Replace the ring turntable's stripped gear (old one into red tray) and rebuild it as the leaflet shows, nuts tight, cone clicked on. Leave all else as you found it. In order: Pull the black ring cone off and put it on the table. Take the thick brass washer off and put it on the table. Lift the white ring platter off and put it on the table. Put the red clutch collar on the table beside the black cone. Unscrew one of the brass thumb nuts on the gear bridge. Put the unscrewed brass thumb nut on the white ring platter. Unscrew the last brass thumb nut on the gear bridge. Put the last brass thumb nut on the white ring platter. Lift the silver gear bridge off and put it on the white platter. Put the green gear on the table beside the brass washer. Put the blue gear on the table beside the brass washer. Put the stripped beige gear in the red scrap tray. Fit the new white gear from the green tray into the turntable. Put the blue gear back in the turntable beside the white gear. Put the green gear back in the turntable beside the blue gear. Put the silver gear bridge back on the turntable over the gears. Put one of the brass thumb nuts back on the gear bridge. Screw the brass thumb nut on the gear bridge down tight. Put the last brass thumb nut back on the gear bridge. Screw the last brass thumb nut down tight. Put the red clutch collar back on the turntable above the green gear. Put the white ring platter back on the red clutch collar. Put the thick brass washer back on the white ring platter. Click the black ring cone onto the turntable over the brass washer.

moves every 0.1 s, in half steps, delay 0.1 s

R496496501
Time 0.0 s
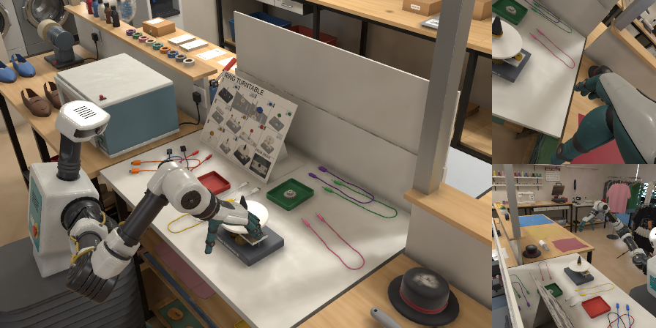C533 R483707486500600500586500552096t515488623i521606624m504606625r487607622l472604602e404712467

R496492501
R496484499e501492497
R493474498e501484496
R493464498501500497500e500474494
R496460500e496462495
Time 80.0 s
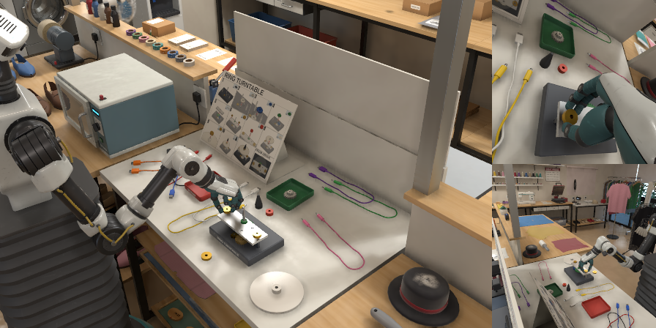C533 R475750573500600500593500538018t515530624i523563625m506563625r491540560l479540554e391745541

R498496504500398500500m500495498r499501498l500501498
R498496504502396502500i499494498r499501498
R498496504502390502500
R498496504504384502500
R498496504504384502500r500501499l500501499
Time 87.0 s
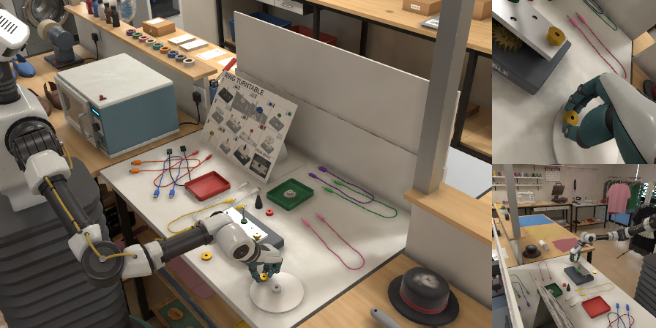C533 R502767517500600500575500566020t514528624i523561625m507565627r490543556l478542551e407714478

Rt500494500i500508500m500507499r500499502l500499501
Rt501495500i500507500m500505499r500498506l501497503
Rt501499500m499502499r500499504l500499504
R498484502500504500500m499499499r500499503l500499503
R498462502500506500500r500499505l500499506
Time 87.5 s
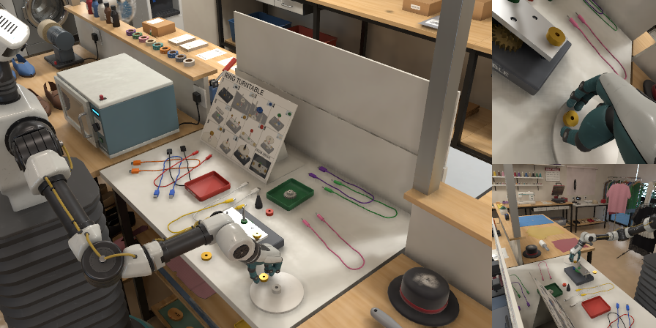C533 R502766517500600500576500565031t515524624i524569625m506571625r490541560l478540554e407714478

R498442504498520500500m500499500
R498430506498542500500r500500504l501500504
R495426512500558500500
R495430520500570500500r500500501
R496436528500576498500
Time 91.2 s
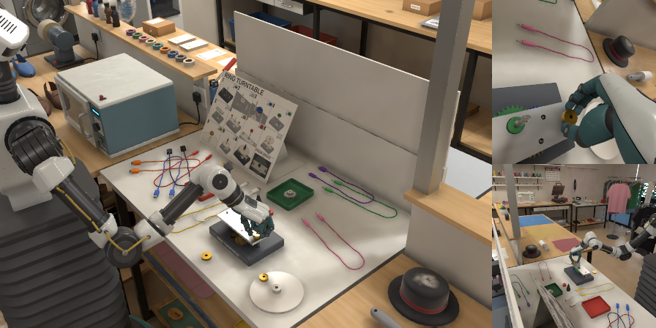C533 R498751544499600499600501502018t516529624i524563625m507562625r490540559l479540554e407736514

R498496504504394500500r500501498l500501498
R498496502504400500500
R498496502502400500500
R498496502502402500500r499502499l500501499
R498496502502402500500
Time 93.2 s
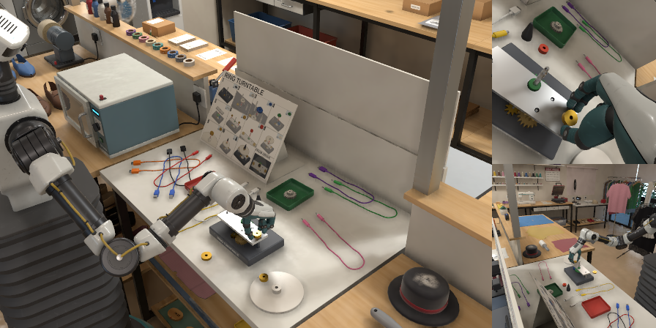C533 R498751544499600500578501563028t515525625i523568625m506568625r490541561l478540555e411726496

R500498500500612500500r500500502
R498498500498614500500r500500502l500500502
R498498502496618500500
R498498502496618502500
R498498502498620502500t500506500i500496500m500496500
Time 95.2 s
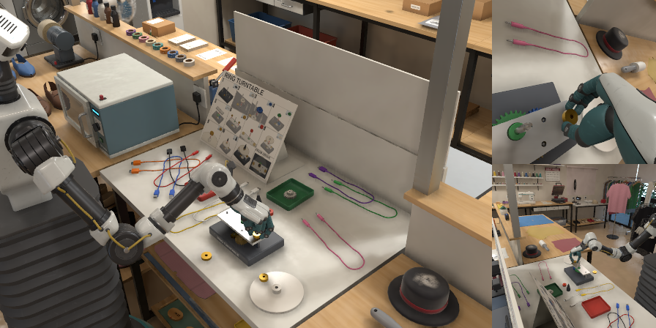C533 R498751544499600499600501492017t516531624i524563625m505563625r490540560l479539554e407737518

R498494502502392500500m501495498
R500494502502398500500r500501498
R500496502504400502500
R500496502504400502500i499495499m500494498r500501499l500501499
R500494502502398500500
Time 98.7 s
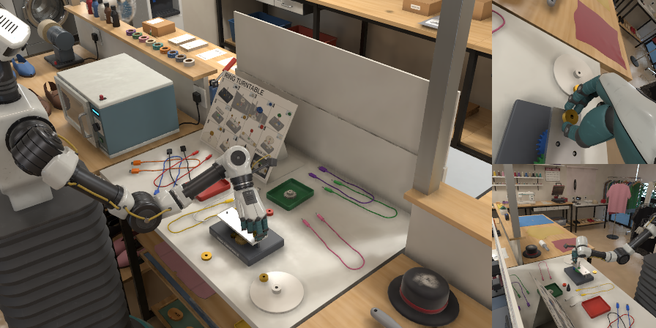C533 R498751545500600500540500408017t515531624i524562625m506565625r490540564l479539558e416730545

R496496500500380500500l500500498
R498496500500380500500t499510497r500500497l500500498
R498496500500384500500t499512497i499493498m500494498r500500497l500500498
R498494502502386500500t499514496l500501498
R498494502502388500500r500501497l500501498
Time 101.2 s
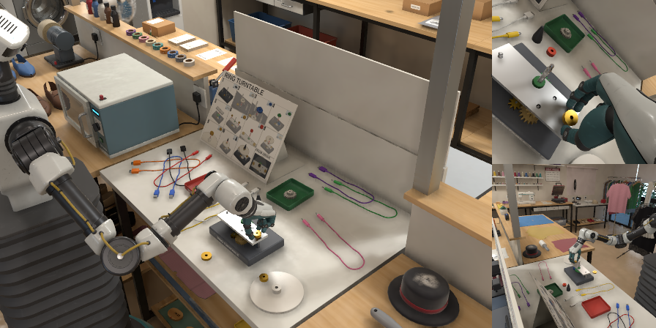C533 R498750544500600500570500571029t515525624i524568625m507569625r490540562l479539556e412724495

R500500500498610500500r500500502
R500498500498612500500r500500502l500500502
R498498502498616500500r500500502
R498498502498618502500l500500502
R498500502498620502500t500501500i500499500m500498500r500501501
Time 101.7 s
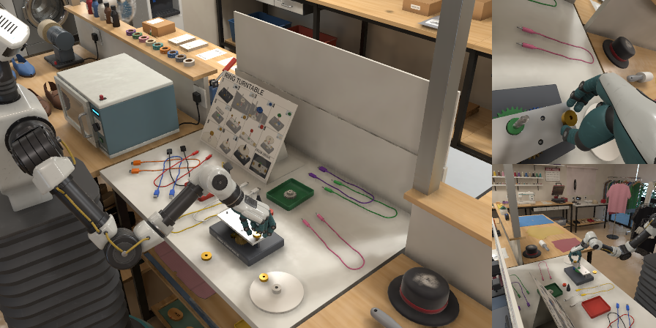C533 R499750544500600501598500482029t515525624i524569625m507569625r490539565l478539558e407737520

R498498502496622502500t500504500i500496500m500495500
R496498502496620502500
R496496502498588502500i500496500m500495500
R496494502498542502500t500498500i500496500m500495500
Ri500496500m499500500
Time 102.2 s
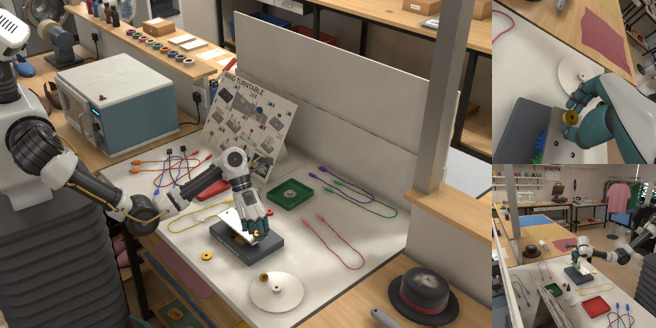C533 R499751544501600501538500408022t515528624i524565625m507565625r490540566l478539560e416730545

R494496502i500496500
Ri500496500m500501499
Rt500502500i500499500m500498499l501500500
Rt501508499i499497499m500495499r500500499l501500499
R498498502500494500500t501513497i499495498m500493498r500500497l501500497
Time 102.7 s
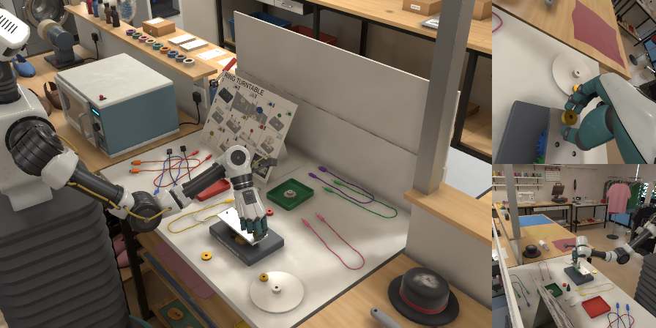C533 R498750544500600500534500406023t515525624i524562626m506564625r490540566l478539560e417729546

R498498502500456500500t501513497i499494498m500492498
R498498502500412500500t501512497i499492498m500491497r500500497l501500497
R496496502500384500500r500500497l501500497
R496496502500378500500
R498496502500380500500r500500497l500500498
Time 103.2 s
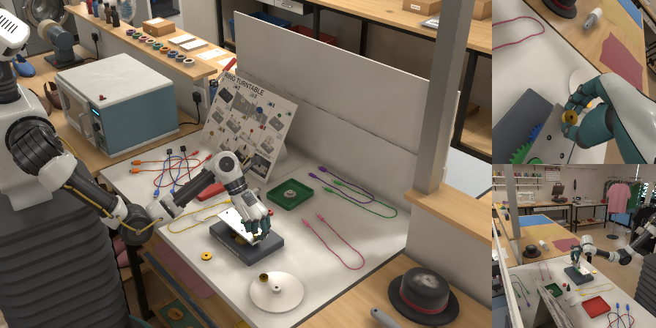C533 R498751544500600500583500444017t516529624i524561625m507562625r490540561l479539555e408737531

R498496502502382500500m499493497r500501497l500500498
R496496502502386500500
R496496502502388500500t500513496i499495498r500501498l500501498
R496496502502390500500
R496496502502396502500
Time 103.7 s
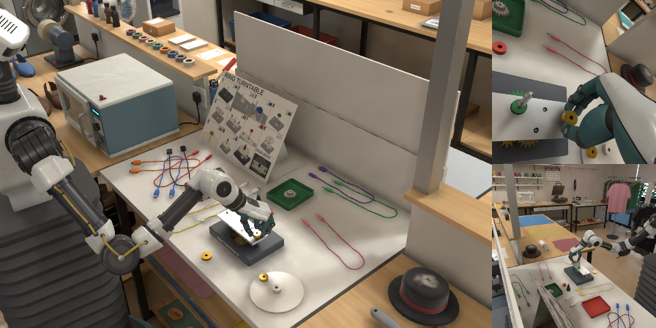C533 R498751544500600499591500542017t516529624i524560625m506561625r490541558l479540552e410729499

R498496502502398502500r499501499l500501499
R498496500502400500500
R498496500502400500500
R500496500502398500500t499513497r500501499l500501499
R500496500502396500500
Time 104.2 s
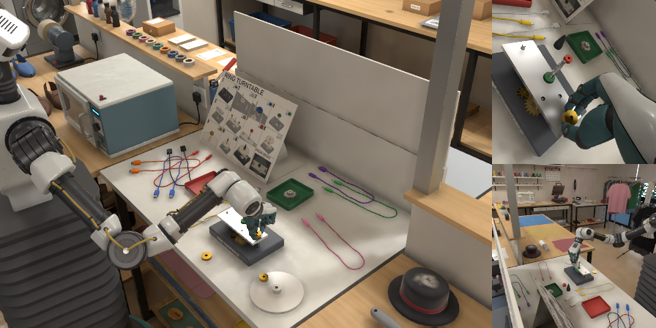C533 R498751544500600499531501595017t516529624i524561625m506562625r490542557l478541551e419720498

R500496500502410500500t499506498i499497499m500497499
R498496502500442500500t500500499i500499500m499500500r500499501l500499501
Rt500498500i500502500m500502500
R498496500498504500500t499497500i500504500m500505500
R498496500498538500500t499497500i500504500
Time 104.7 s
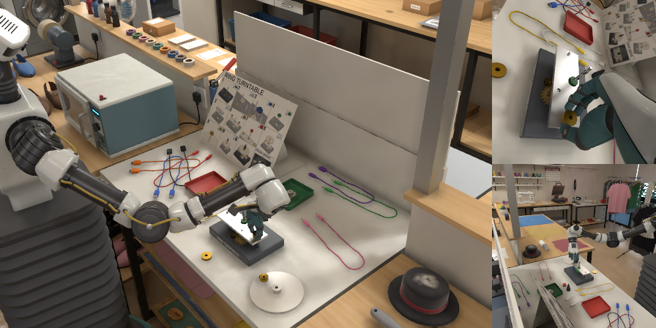C533 R498750544500600501469499595021t517526624i524562625m505563625r490541557l478541552e431713514

R498496500498574500500t499498500
R496496500498596500500t499500500i500504500m500503500r500500501l501500501
R494496500500604500500r500499504
R496496502502604498500m501502500r500499503l501499505
R498496504500600498500r500499506
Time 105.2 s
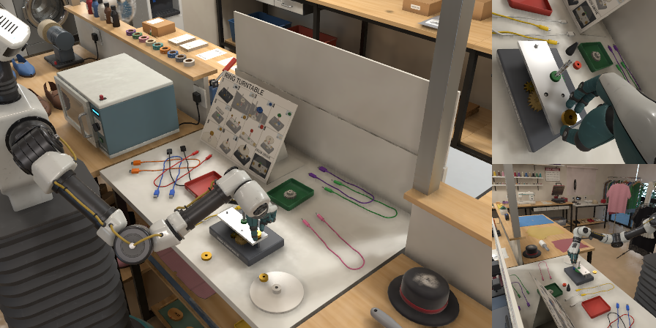C533 R498751544499600499531501595028t516524624i524568625m505568625r490541558l478541552e419720499

R500496504500600498500r500500505l500499503
R500498504500604498500l500500502
R498498502500606498500r500500502l500500502
R498498500498610500500r500500502
R500498500498614500500r500500501l500500502
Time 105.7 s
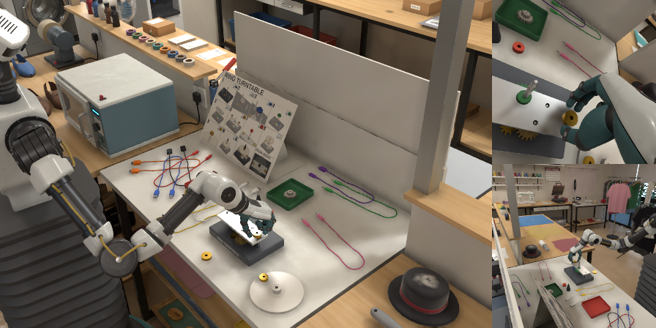C533 R498750544500600501594500534029t515525624i524568625m506569625r490540565l478540558e408731502

R500498502498616500500
R498498502498620502500
R496498502496620502500t500504500i500496500m500496500
R498498502496622502500
R498496502496610502500i500495500m500496500
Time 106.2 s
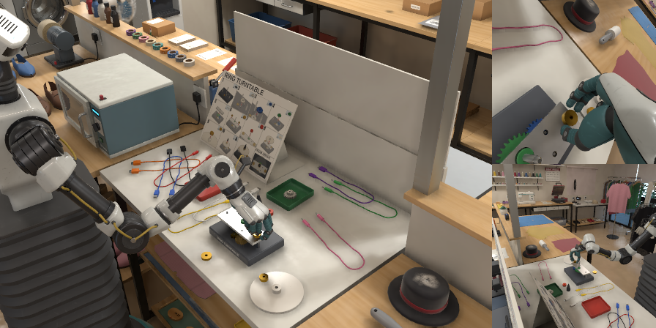C533 R498751544500600502577501436027t515525624i524568625m506568625r490540566l478540559e410736535

R496494502498570502500t499503500i500495500m500495500
Rt500498500i500495500m500501500
Ri500497500m500501500
R496496502498500500500t501505499i499498499m500497499
Rt501511498i499496498m500494498r500500497l501500498
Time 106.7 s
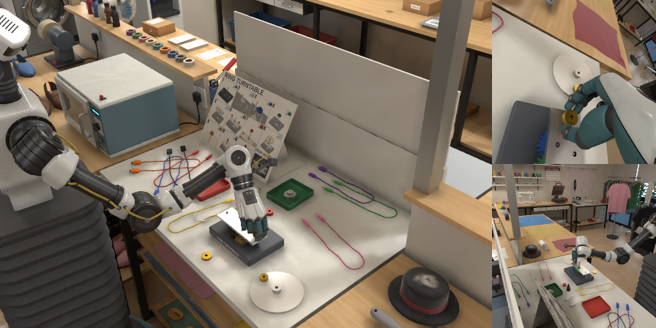C533 R498750544500600500535500406023t515526624i524562626m506565625r490540566l478540559e417729546

Rt500509499i499497499m500496499
Rt500506499i499496499r500500497l501500497
R496496500502470500500t500507498i499495498m499496498r500500497
R498496500502424500500t501508498i499494498m499495498r500500497l501500498
R496496500500390500500r500500497l500500498
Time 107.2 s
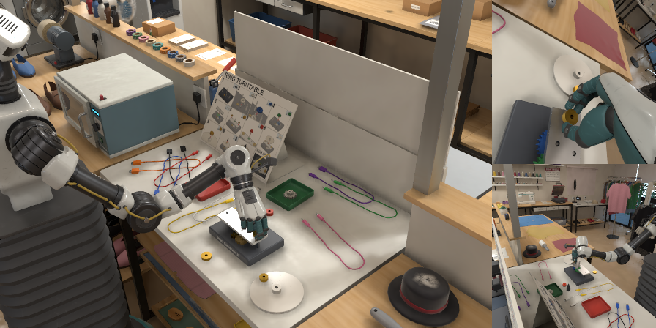C533 R499750544500600500541500409019t515529624i524563625m506564625r490540562l479540556e416731545

R496496500500380500500r500500497l500500498
R496496502500380500500t500510497l500500498
R498496502500384500500t499512497i499493498m500495499r500501497l500501498
R498496502500384500500m500495498l500501498
R498496502502388500500l500501498
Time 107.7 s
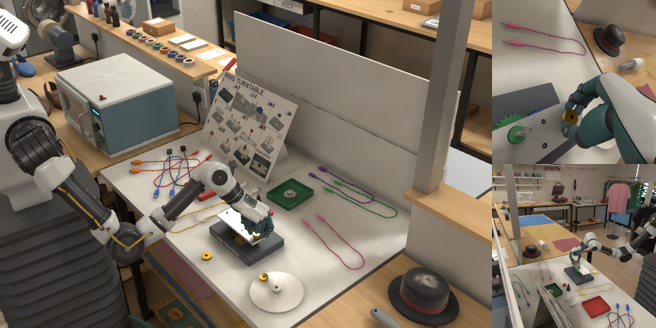C533 R498751544499600499600501498018t516529624i524562625m506562625r490540558l479540553e407735513

R498496502502390500500t499513496r500501499
R498496502504394500500l500501499
R498496500504396502500
R500494500502400502500r499501499
R500494500502400500500
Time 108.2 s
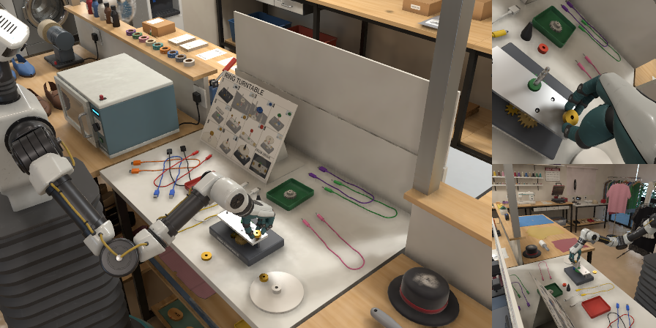C533 R498751544500600499566501575018t515529624i524561625m506563625r490541557l478542551e413724495

R500494500502398500500
R502496500502398500500
R502496502502406502500t500508498i499496499m500497499r500501500
R500494504502432502500t499502500i500499500m500499500r500501500
R498494502500464502500t499498500i500501500m500502500r500499500
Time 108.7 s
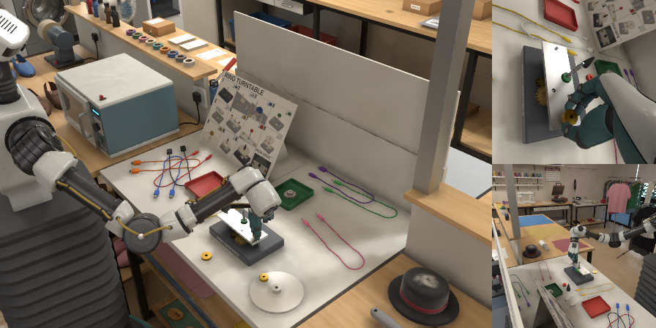C533 R498751544501600500484500599018t516529624i525562625m506562624r490542556l478542551e428715510

R496494502498496500500t499496500i500503500m500505500r500499500
R496496500498526500500
R496496498498562500500
R496496498500590500500i500503500r500500502l500499501
R494496502500602500500m500501501r500500504l501498503
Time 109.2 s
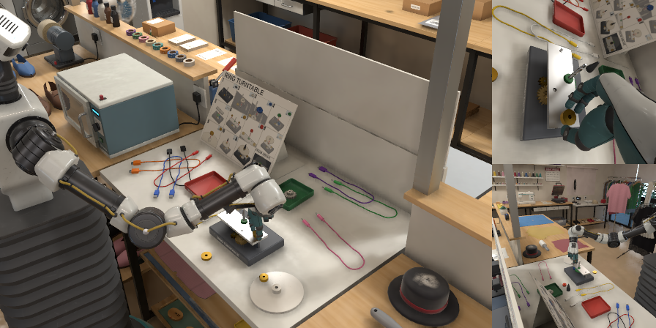C533 R499750544500600499489501599026t515525624i525565625m506567624r490542556l478542551e427716509

R496496504502604500500i499503500m500502501r500499503l501498506
R498496504502602500500r500499506l500500504
R498498504500600498500l500500503
R498498504500602498500r500500504l500500502
R498498502500606500500m501500500r500500502
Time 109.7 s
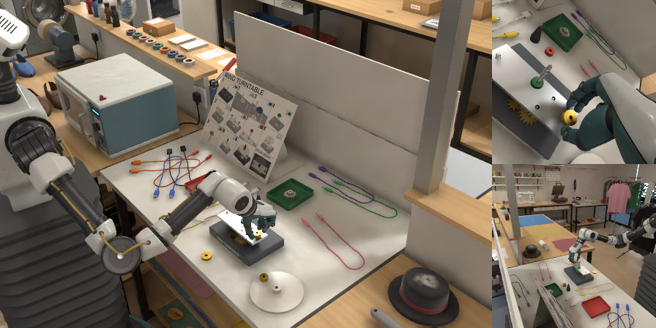C533 R498750544500600500571500570029t515525624i524569625m506569625r490540563l478540556e412724495

R500498500498610500500r500500502l500500502
R500498500498614500500
R498498502498616500500l501500501
R498498502498618502500r500500501
R498498502498620502500t500503500i500496500m500496500l501499501
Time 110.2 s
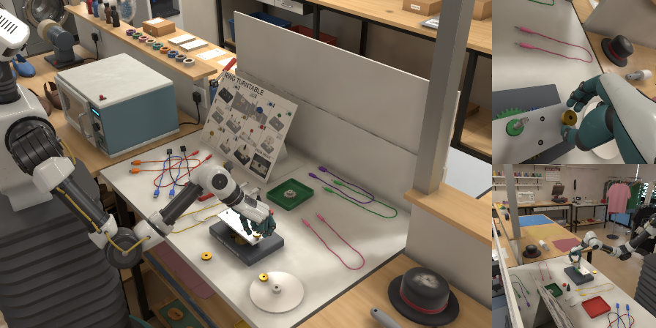C533 R498750544500600502598500480029t515524624i524569625m507569625r490540566l478540559e407737520

R498498502496622502500t500504500i500495500m500495500
R496498502496620502500i500495500m500495500
R496496502498582502500t500504500i500495500m500495500
R496496502498536502500i500495500m500499500
Rt500499500i500495500
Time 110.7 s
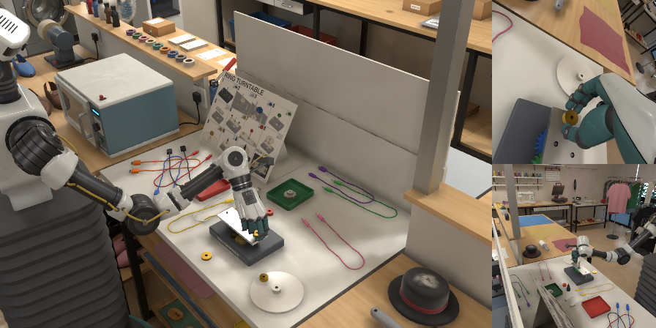C533 R499750544501600501538500408021t515528624i524563626m507565626r490540566l479539560e416730545

Rt501501500i500499500m499497499
Rt501507499i499497499m499494498r500500499l500500499
R496498504500482500500t501513497i499495498m499492497r500500497l500500497
R496498502500438500500t501515496i499492497m500492497l501500497
R496496502500398500500t501513496r500500497
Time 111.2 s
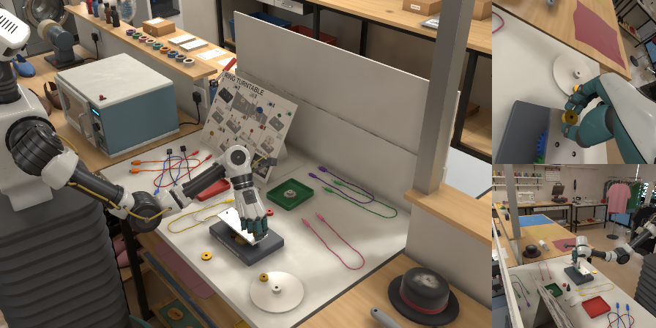C533 R498750544500600500543500410018t515530624i524562626m506564626r490540564l479539558e414732543

R496496500500380500500t500512496m500492497r500500497l501501497
R498496500500378500500
R498496502500380500500r500500497l500500498
R498496502502384500500i498493498r500500497l500500498
R498494502502388500500
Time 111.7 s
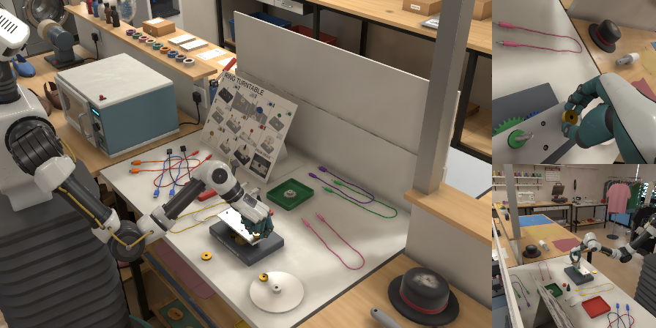C533 R498751544500600499598500482017t516530624i524561625m506563625r490540561l479540555e407737521

R496494502502390500500t499513496r500501497l500501498
R496496502502394500500
R498496502502396502500
R498494500502398502500r499501499l500501499
R500494500502400502500
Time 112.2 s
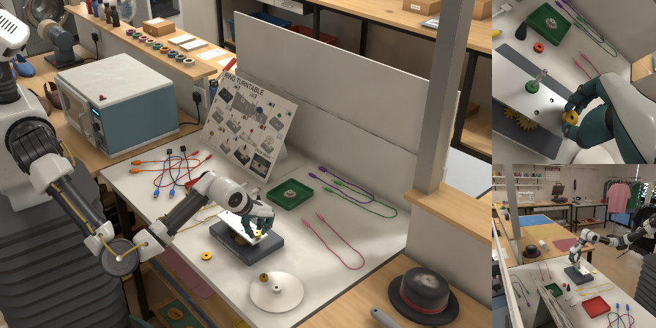C533 R498751544500600499563501577017t515529624i524560625m506563625r490541557l479541552e415722496

R500496500502400500500
R500494500502398500500r500501499l500501499
R500496500502400500500t499511497i499495498m500495498
R500494500502422500500t500504499i500498499m500498499
R500494502500456500500t499499500i500501500m500501500r500499501l500499501
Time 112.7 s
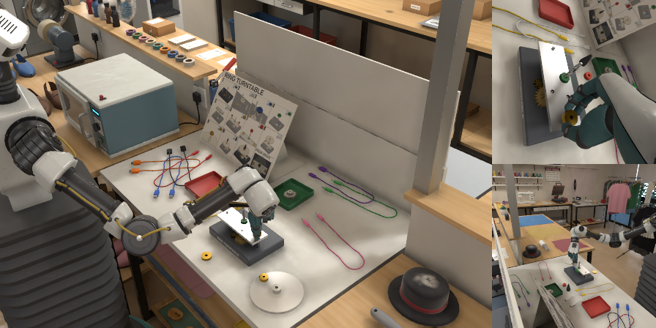C533 R498750544500600500488500599017t516529624i524561625m506562625r490542556l478542551e427716509

R498494502498488500500t499497500i500503500m500503500
R498494500498514500500t498495500i499504500m500505500
R498496498498552500500t499497500
R496496498498586500500i500502500
R494496500500600500500t500501500i500503500m500502500r500500501
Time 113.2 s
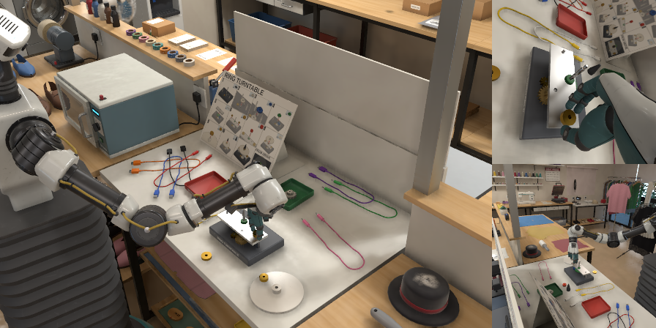C533 R499750544500600500484500599027t515524624i524565625m506567625r490541557l478541552e428715510

R496496502502602500500i500503500r500500502l500500501
R498498504502602500500i500503500r500501504l501497503
R498498504500602498500r500500504l501498505
R498496504500602498500l501500504
R498496502500604498500r500500502l501500503
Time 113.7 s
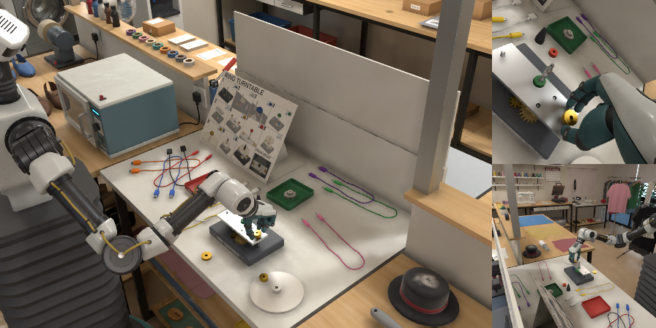C533 R498750544499600500567500574029t515525624i524569625m506569625r490541561l478539555e413724495

R500498502498606500500r500500502
R500498500498612500500r500500502l500500502
R500498502498614500500r500500502l500500502
R498498502498618500500r500500502
R496498502496620502500
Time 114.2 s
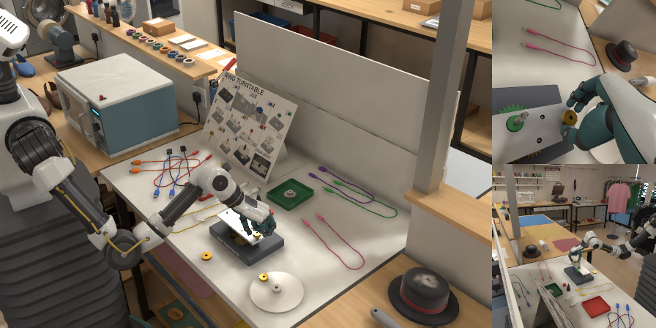C533 R499750544500600502599500486029t515525624i524569625m506569625r490541564l479539559e407737518

R496498500496622502500t500504500i500495500m500495500r500499501
R498498502498624502500r500499501
R498496502498596502500t500504500i500495500m500495500
R496494502496548502500t500499500i500495500m500495500
Ri500495500m501500500
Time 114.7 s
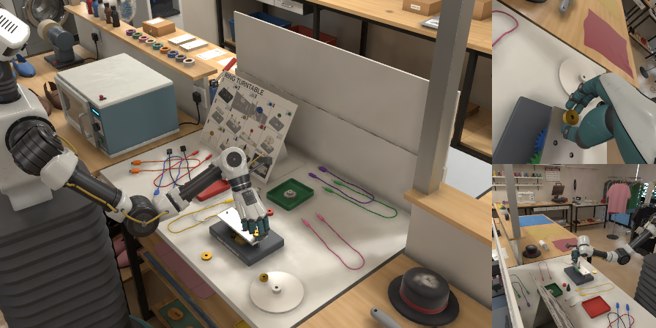C533 R499750544501600501540501409021t515528624i524564625m506565626r490540566l479539560e416730544

Ri500495500
R496496502500500500500t500502500i500499500m500497499
Rt500507499i499497499m499494499r500500499l500500499
Rt501512497i499494497m499492497r500500497l501500497
R496496502500492500500t501513497m500492497
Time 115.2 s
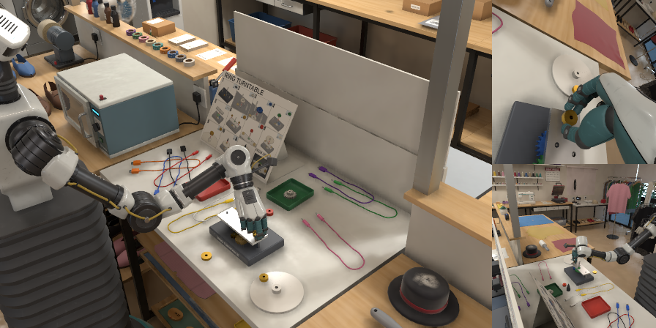C533 R498750544500600500535500406019t515528624i524561626m506563626r490540566l479539559e417729546

R496496502500452500500i499493498r500500497
R498496502502408500500t501512497m500492497r500500497l501500497
R496496502500384500500t500509497i498494498m500493497
R496496502500380500500t500508498i499495499r500500497
R498496502500380500500t500510497i499494498r500500497l500500498
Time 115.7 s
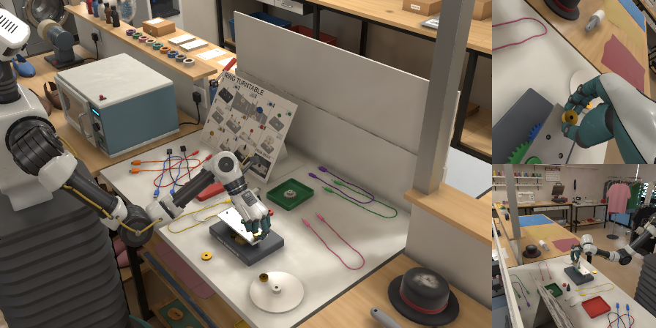C533 R498750544500600500584500446017t516530624i524561625m507563626r490540561l480539555e408737530

R498496502500382500500t500512497i499493498m499492497l500500498
R496496502502386500500r500501498l500501498
R496496502502390500500i499495498m499493497
R496496502502394502500r499501499l500501499
R498496502502396502500
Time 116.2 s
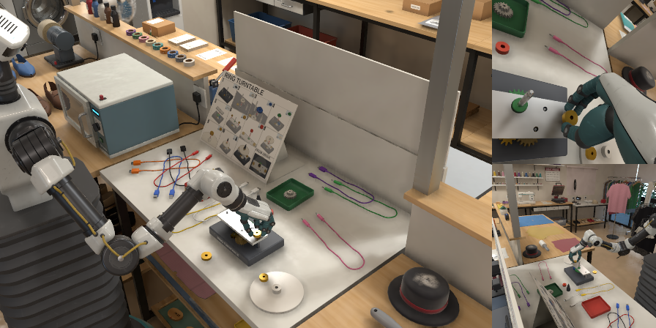C533 R498750544500600499590500544017t516529624i524560625m506562625r491541558l479540552e410728499

R498496500502398502500t499512496r500501499l500501499
R498494500502400500500
R500494500502400500500
R500496500502396500500r499501499l500501499
R500496500502396500500t499512497m500494498
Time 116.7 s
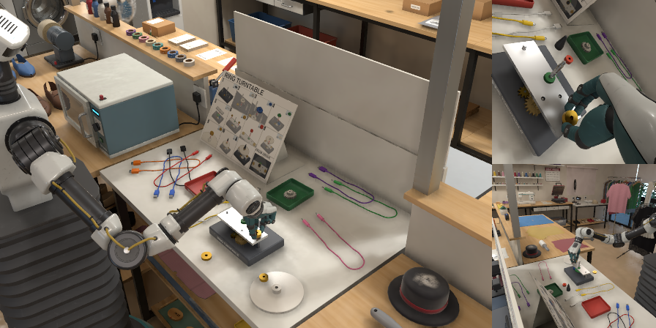C533 R498750544500600499529501596017t516529624i524560625m506562625r490541557l479541551e419720499

R500494500502416500500t499506499i499498499m500497499r500501500
R500494502500446500500t499500500i499500500m500501500r501499501l500499501
R498494502498480500500t499498500i500502500m500503500
R498494502498506500500t499496500i500504500m500505500
R498498498498540500500
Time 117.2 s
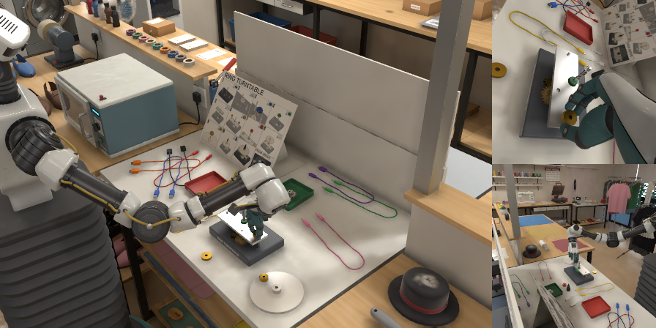C533 R498750545500600500470500595022t517526624i524562625m506564625r491541557l478541551e431713514

R498498498498576500500
R496496500500598500500t499500500i500503500m500502500r500500502l501500501
R494494502500602500500i500503500l501499502
R496496502500602500500r500498503l500499504
R498498504500602498500r499499505l500499502
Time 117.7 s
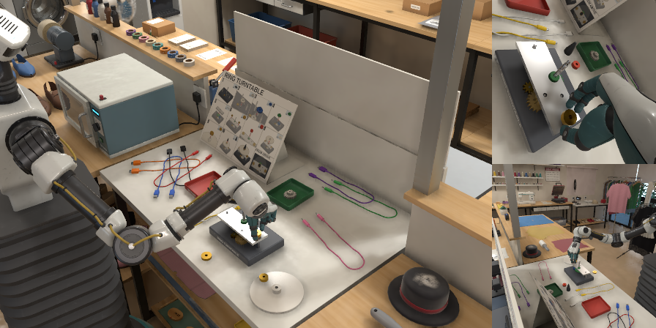C533 R498750544499600499541501591028t516525624i524567625m506568625r491541559l479540553e416721496

R498498504500600498500i500501500r499499504l500499505
R498498504500602498500m501501500
R500498502500606498500t499500500r500500502l500500504
R500498502498612498500r500500502
R498498500498614500500
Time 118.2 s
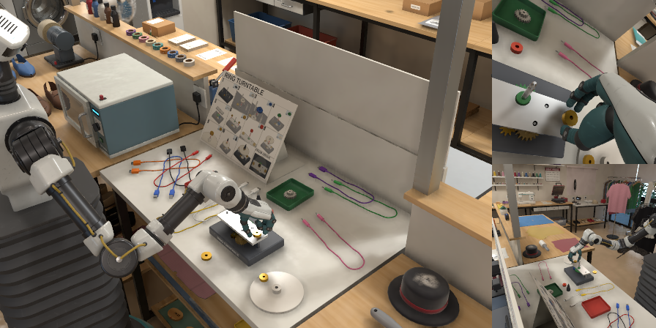C533 R498750544500600501595500532029t515525624i524569625m506569625r490539564l478539558e408731503

R498498500498616502500r500501501
R498498500498620502500r500501501
R498498502496622502500t500505500i500496500m500495500
R496498502496622502500
R496496504496608502500i500496500m500495500
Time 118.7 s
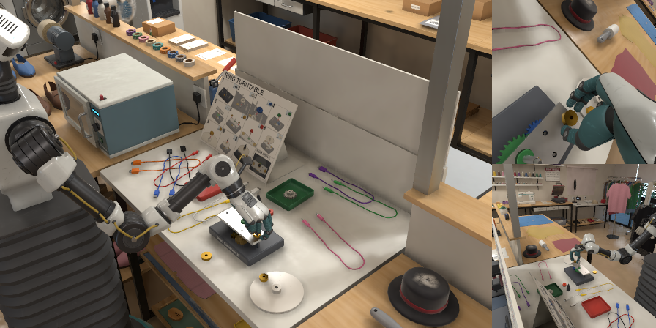C533 R499750544500600502575501434028t515525624i524568625m507568625r490540566l478539560e410736536

R496494502496564500500t500499500i500496500m500495500
Ri500496500m500499500
Ri500496500
R496496502500500502500i500495500
Rt501502500i499499500m500498500
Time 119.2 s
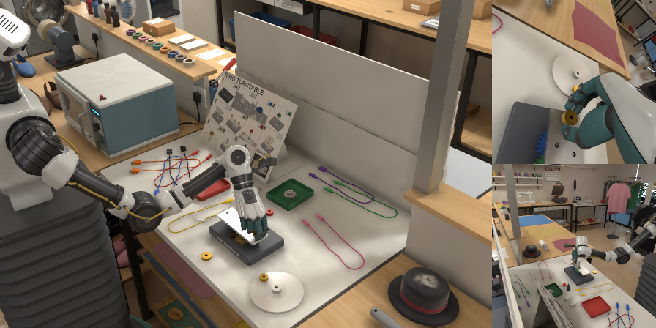C533 R499750544501600500534500406022t515526624i524562625m507564626r490540566l478539560e417730546

Rt501507499i499498499m499496499r500500499l501500499
R496496504500498500500r500500497l501500497
R496498502502466500500t500506498i499497498
R498498502502418500500t500507498i499495498m500495498r500500497
R496496500500388500500t500508498i499494498r500500497l500500498
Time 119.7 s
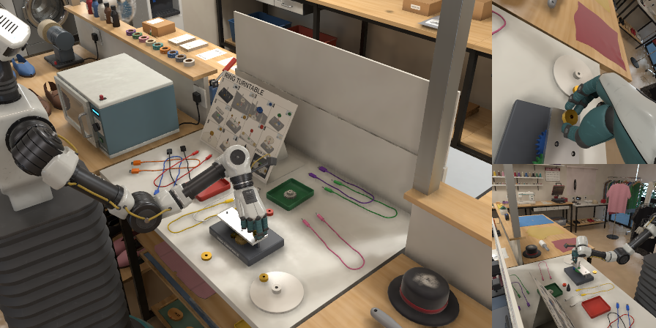C533 R499750544500600500542500409019t515529624i524562625m506563626r490540563l479539557e416731545

R496496500500378500500t500509498m500494498l501500498
R498496502500380500500t500511497i499494498r500500497l501501498
R498496502500382500500t500512497i499493498m500493497r500500497l500501498
R498494502502386500500l500500498
R496494502502388500500t500513497r500501497l500500498
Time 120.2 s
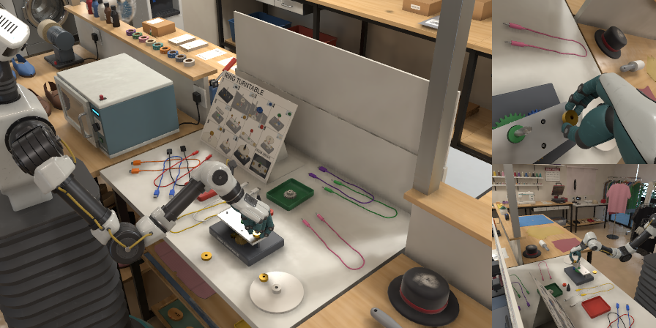C533 R498750544499600499599501490018t515529624i523561625m506562625r490540560l479540554e408737519

R496496502502392500500l500501498
R498496500502394500500
R498494500504400500500
R500494500504400502500r499502499l500501499
R500496500502400502500
